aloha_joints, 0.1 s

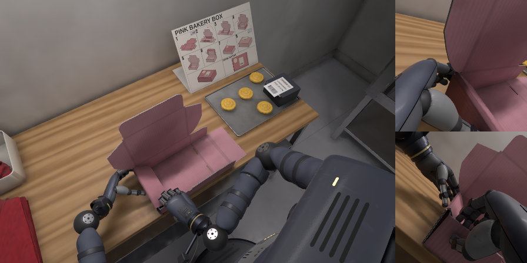R joints 49 7 -108 111 -27 -97 94, 398 110 866, 56 14 -81, 79 22 58, 20, tips 17 32 123, 20 71 126, 4 64 125, -13 61 122, -27 62 109. L joints 14 33 -16 86 96 -51 -2, 538 155 862, -12 -86 -49, -98 18 -7, 96, tips 15 9 124, 21 -104 125, 4 -102 125, -13 -103 122, -28 -101 104. Torso joints 712. Base. Camera 132 154 1728, 45 -29 -84, -54 -84 0
[0.243, 0.569, -0.279, 1.498, 1.683, -0.894, -0.034, 1.00, 0.015, 0.009, 0.124, 0.021, -0.104, 0.125, 0.004, -0.102, 0.125, -0.013, -0.103, 0.122, -0.028, -0.101, 0.104, 0.864, 0.114, -1.881, 1.944, -0.475, -1.689, 1.642, 0.21, 0.017, 0.032, 0.123, 0.020, 0.071, 0.126, 0.004, 0.064, 0.125, -0.013, 0.061, 0.122, -0.027, 0.062, 0.109, 0.712, 0.000, 0.000, 0.000]

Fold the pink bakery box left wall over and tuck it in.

[0.244, 0.569, -0.281, 1.498, 1.683, -0.897, -0.038, 0.98, 0.015, 0.008, 0.124, 0.021, -0.099, 0.127, 0.004, -0.102, 0.125, -0.013, -0.103, 0.122, -0.028, -0.101, 0.104, 0.855, 0.083, -1.808, 1.941, -0.387, -1.764, 1.639, 0.35, 0.015, 0.019, 0.124, 0.021, 0.075, 0.126, 0.004, 0.076, 0.126, -0.013, 0.074, 0.122, -0.027, 0.074, 0.110, 0.712, 0.000, 0.000, 0.000]
